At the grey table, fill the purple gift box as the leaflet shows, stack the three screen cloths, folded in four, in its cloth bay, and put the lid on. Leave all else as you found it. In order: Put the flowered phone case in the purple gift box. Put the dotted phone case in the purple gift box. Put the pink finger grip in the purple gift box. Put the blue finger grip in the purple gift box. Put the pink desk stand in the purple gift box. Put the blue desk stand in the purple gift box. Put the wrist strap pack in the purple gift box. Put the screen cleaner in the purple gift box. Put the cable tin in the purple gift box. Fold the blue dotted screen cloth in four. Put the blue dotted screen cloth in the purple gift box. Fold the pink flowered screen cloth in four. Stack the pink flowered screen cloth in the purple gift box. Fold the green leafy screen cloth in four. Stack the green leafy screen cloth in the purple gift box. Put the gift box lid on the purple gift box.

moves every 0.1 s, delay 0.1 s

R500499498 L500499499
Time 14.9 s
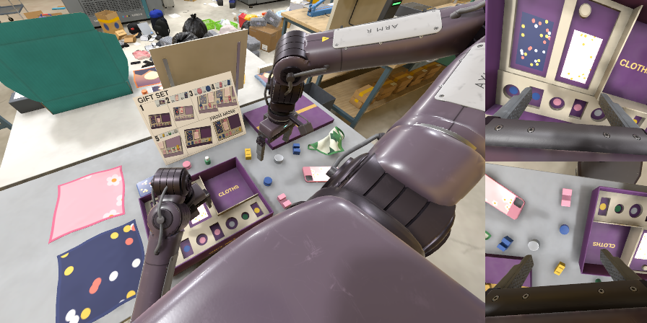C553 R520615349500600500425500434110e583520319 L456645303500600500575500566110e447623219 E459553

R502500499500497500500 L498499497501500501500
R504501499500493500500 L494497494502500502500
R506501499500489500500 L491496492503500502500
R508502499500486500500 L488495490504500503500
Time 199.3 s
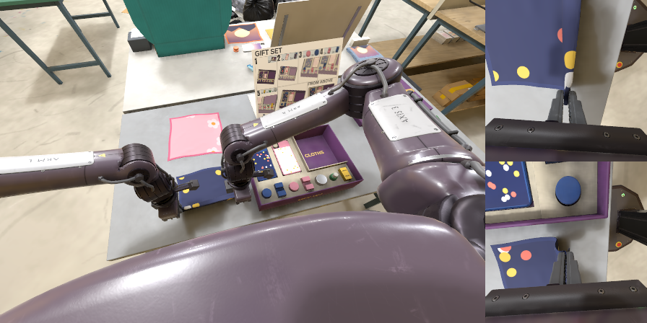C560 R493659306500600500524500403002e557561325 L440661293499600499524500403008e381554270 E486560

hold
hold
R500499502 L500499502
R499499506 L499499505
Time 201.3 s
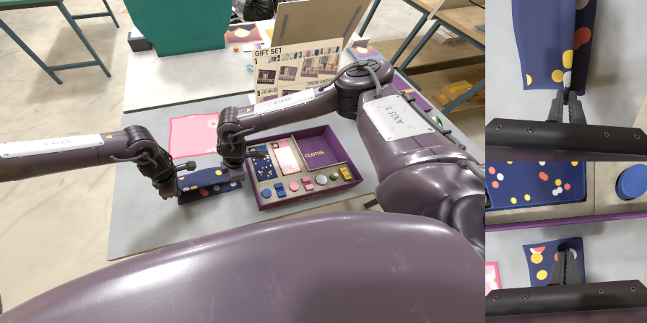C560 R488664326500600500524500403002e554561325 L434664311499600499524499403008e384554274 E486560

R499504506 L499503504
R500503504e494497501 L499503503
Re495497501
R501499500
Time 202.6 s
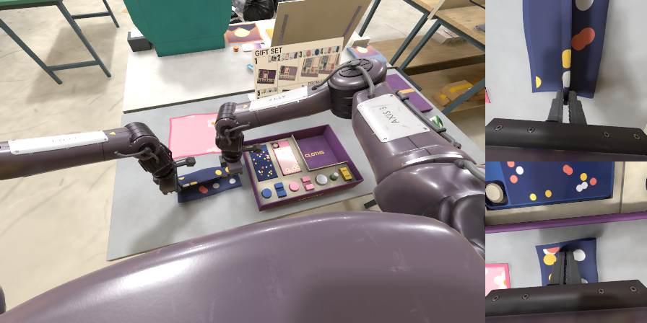C560 R486666332500600500524500403002e551561325 L433666315500600499524499403011e386555276 E486560

R500498501 L501498501
hold
hold
hold
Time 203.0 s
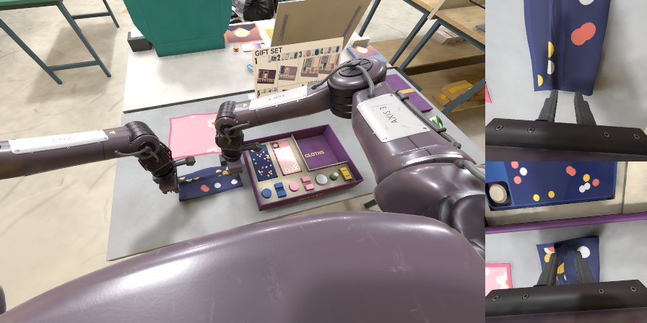C560 R486665333500600500524500403026e550561325 L433666316500600499524499403026e386555276 E486560

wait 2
R499500497501500500496 L503500499500500500495
R497501494501500500488 L506500498501500500486
R496501492500500500500 L508500498
R495501490500500500482 L509501497500500500480
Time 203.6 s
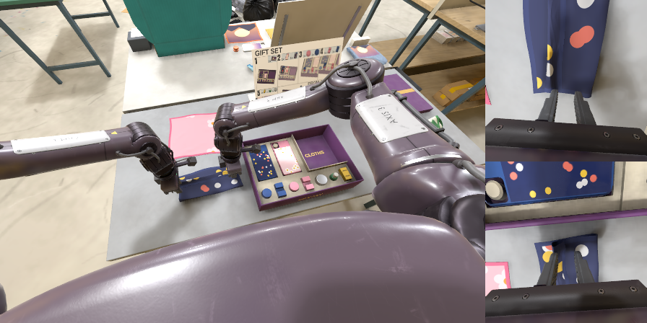C560 R485666332500600501524500403025e550561325 L434666316500600500524500403026e387556276 E486560

R495501489 L509502497e507499507
R495502489500500500494 L509502498501500500495e507501506
R496504491 L508503498
R497506493 L506506498
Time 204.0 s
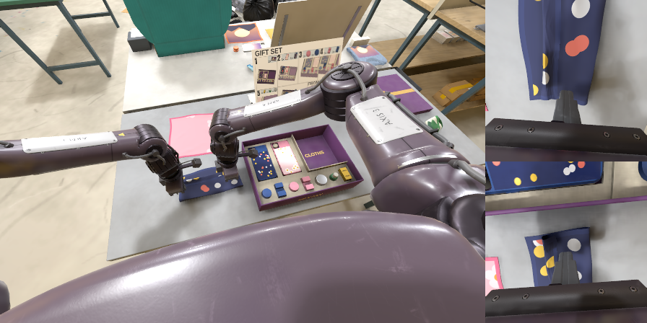C560 R482667328500600500524500403000e547563325 L438667315500600500524500403000e388556278 E486560

R498507495 L503507498
R499507498 L501507499
R501506499 L500506499
R501504499 L501504499
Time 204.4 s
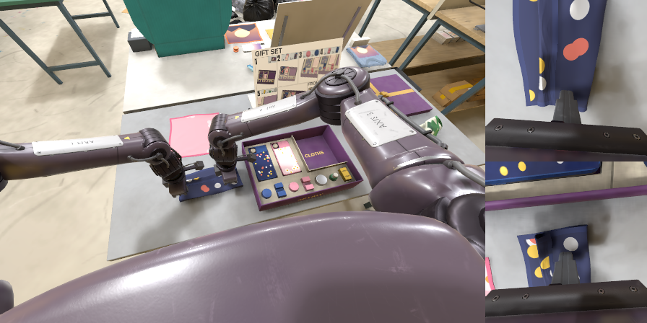C560 R481671326500600500524500403000e546565325 L439671315500600500524500403000e390559279 E486560

R501502499
hold
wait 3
R500500501 L500500501
R500501503 L499501502
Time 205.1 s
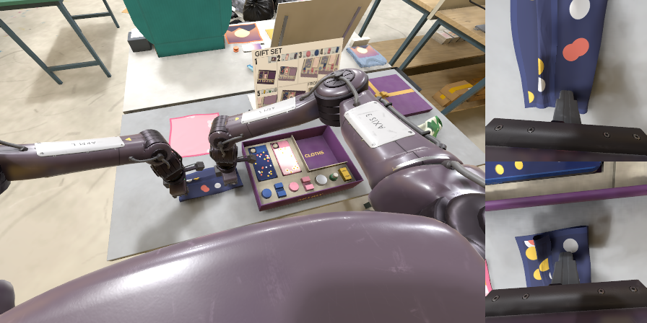C560 R481672326500600500524500403000e546565324 L439672315500600500524500403000e390559279 E486560

R500501504 L499501503
R499500505 L499500504499500500500
R499500505 L500500506
R499499506 L499500506
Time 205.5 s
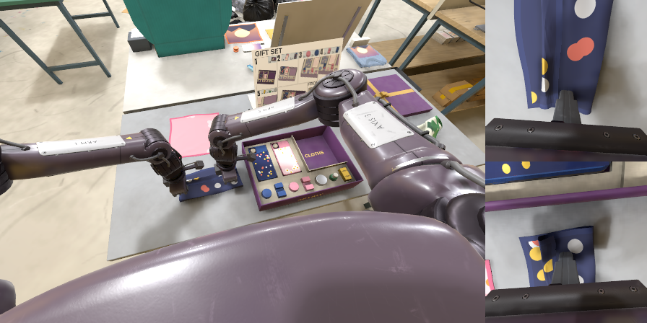C560 R481672328500600500524500403000e545566324 L439672317500600500524500403000e391560279 E486560

R499499506 L499499506
R499499506 L499499506
R499499506 L499499506
R499499507 L499499506
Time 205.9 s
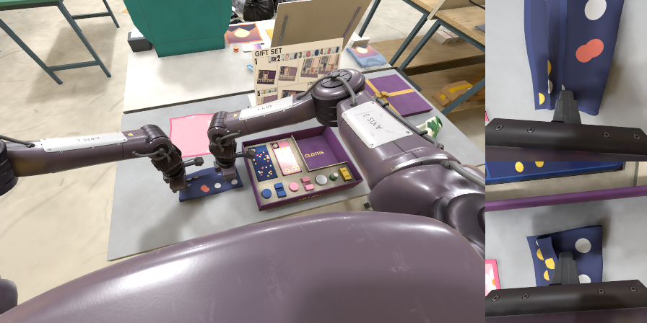C560 R480672331500600500524500403000e544566324 L438672320500600499524499403000e392560280 E486560

R499499507 L498499506
R499500506 L498499506
R499499505 L499499506
R499499504 L500499505
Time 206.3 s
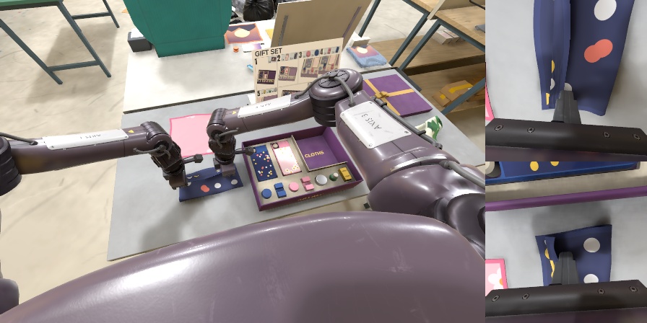C560 R480672334500600500524500403000e543566324 L437672323500600499524499403000e393560281 E486560

R499499504 L500499503
R500500502 L500499502
hold
R501499500
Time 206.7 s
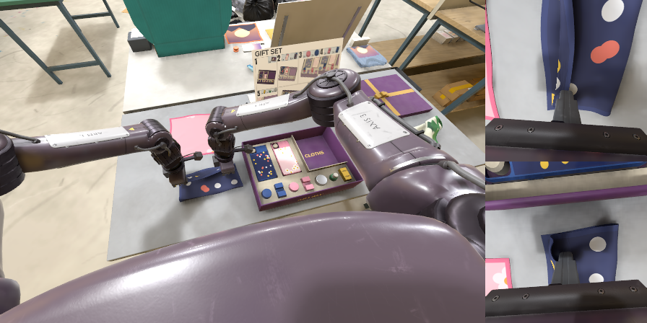C560 R479672336500600500524500403000e542566324 L437672325500600499524499403000e394560282 E486560

hold
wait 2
R500499500 L500498499
R499499502 L499495499
R498499504 L499493499
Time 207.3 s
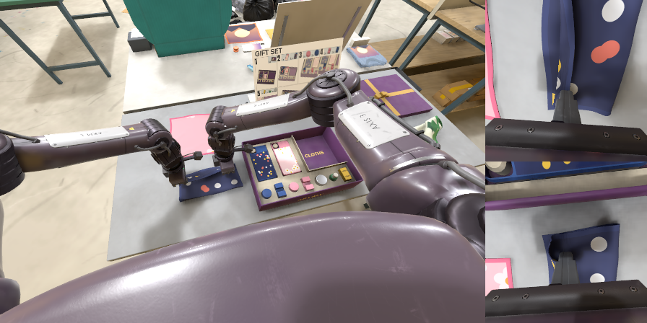C560 R479672337500600500524500403000e542565324 L437672325500600499524499403000e394560282 E486560

R498499505 L499493498
R498499506 L498493497
R498499506 L498492497
R498499506 L498492497
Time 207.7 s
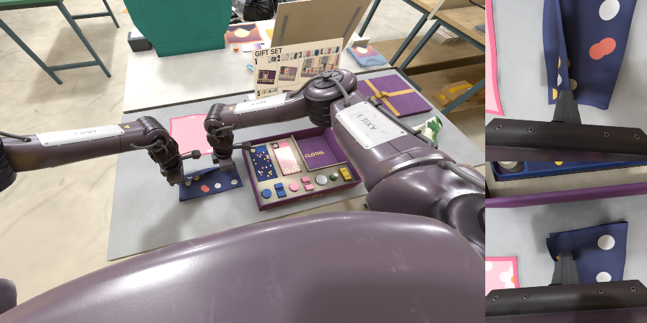C560 R478672340500600500524500403000e540566324 L436669324500600499524499403000e392558281 E486560

R498499506 L497492496e499494500
R498498505 L497492495
R498498505 L497493496
R498499505 L497493497
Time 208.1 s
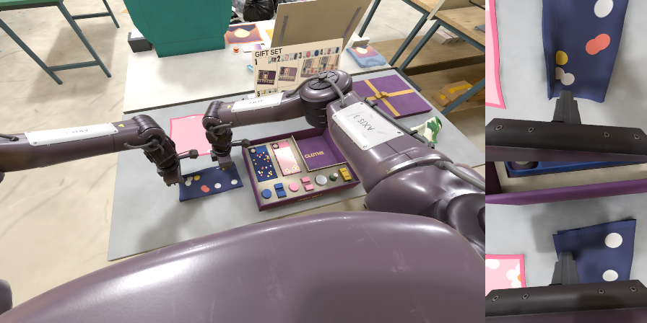C560 R476672343500600500524500403000e538566324 L434666323500600500524500403000e390556280 E486560

R498499505 L498494497
R499499503 L499495497
R500499502 L500496498
hold
